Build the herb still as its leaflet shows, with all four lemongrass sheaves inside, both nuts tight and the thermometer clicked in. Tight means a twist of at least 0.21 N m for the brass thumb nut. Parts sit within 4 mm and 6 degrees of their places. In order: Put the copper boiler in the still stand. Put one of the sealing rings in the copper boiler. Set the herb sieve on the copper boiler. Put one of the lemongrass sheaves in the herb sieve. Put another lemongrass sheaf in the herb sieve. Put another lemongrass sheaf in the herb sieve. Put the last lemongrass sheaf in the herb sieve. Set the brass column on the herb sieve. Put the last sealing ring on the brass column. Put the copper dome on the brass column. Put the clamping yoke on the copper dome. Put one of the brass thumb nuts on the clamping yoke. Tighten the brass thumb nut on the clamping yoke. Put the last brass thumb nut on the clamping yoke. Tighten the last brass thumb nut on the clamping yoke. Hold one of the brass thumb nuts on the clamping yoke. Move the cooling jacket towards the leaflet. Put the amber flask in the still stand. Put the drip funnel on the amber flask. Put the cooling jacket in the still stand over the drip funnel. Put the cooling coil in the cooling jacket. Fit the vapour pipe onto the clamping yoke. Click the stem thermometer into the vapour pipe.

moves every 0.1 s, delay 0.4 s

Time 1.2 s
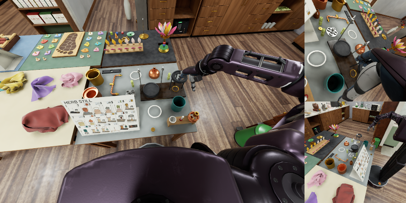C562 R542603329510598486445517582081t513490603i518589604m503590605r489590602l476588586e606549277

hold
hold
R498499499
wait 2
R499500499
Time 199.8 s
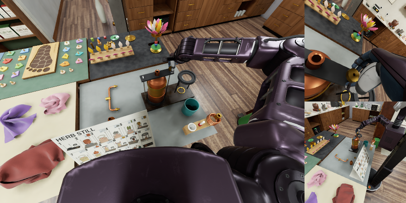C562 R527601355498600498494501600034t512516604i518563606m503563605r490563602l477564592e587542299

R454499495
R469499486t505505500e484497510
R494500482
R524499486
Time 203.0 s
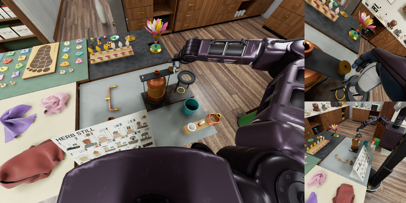C562 R531602357500600499493501600034t513516604i518563606m503562605r490563602l477564592e588542298

R515499484
R537500492
R545500501e530499477
R533501509m499496499e517497486
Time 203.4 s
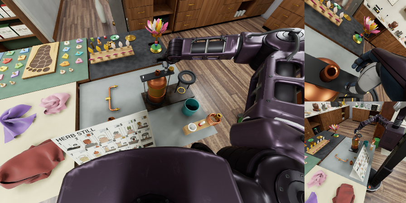C562 R517602354501600499493501600035t512516604i518562605m503563605r490563602l477564592e579541305

R512500514i499496500m500497500
R481499513m500499500
R459500506
R455500495
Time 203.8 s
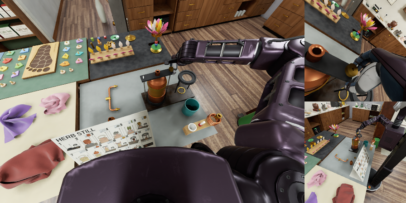C562 R530602353500600499493501600036t513516604i518565605m503564605r490563602l477564592e588541298

R464499488
R480499489
R493500494
hold
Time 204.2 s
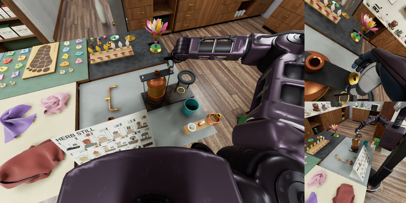C562 R519602357501600499493501600036t512514604i518562605m503562605r490563602l477564592e580541304

hold
hold
R499499499
hold
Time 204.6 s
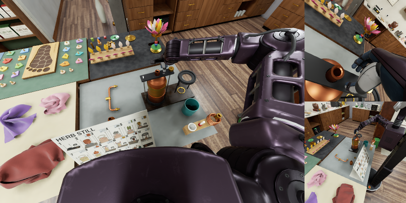C562 R514602354500600499494501600034t513516604i518562605m503562605r490563602l477564592e577542306

R499498498
hold
R499499498
hold
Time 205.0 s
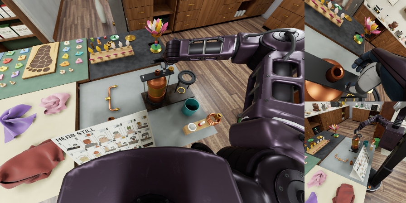C562 R514602354500600499493501600034t513516604i518562605m503562605r490563602l477564592e577542306

hold
R513500495e513497492
R529500492501500500500e526497483
R541499496e533501477
R544500504r499497499e530501477
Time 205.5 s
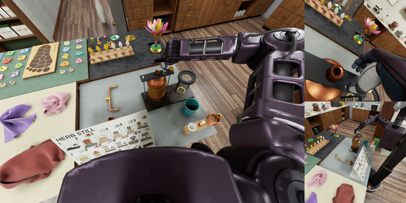C562 R514602354500600499494501600034t513516604i518562605m503562605r490563602l477564592e577541306

R530500511
R506499514500500500500
R474499511
R455500504
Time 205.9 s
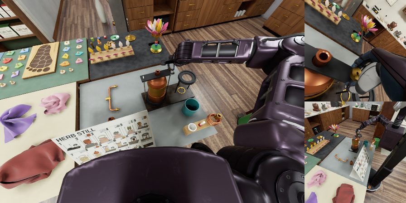C562 R527602353500600500493500600037t513516604i518565606m503565606r490564602l477564592e586541300

R457500493
R471499486t505506500e484498510
R500500483t501502500e506498496
R526499487e524499484
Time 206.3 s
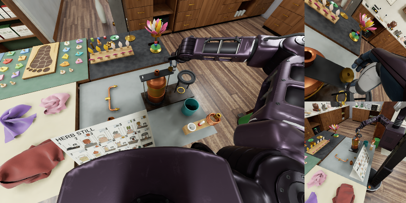C562 R525602358500600500493500600038t509512604i518563605m503563605r489563602l477564592e585541300

R542500496e530500478
R542500506
R524500512
R498499515
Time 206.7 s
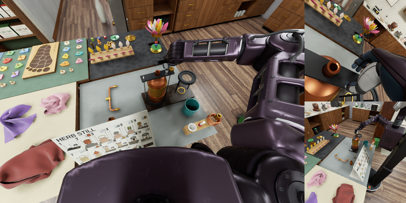C562 R521603353500600500493500600034t513516604i518563605m503563605r489566602l477564592e584541302

R469499510
R454500502
R459499490e476498516
R476499484t505506500
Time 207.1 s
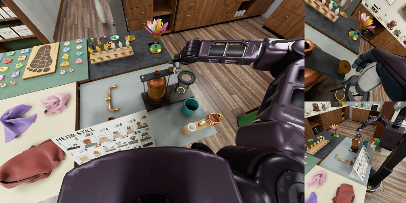C562 R530603357500600500493500600034t513516604i518563605m503563605r489563602l477564592e587541299

R506499484t501502500
R531500489
R543500499
R541500507
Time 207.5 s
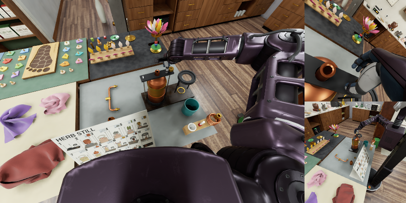C562 R517602355500600500493500600035t512516604i518563605m503563605r489563602l477564592e579541305

R519500513e506499495
R491499514e486496511
R464499509
R453500499
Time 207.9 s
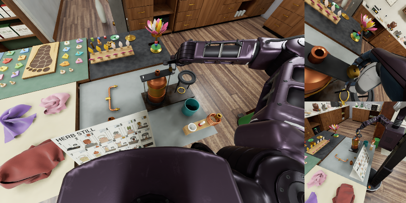C562 R531603354500600500493500600035t513516604i518564605m503563605r489563602l477564592e589542297

R461499489
R482500484t504505500
R512500484t501501500
R536499490e530498479
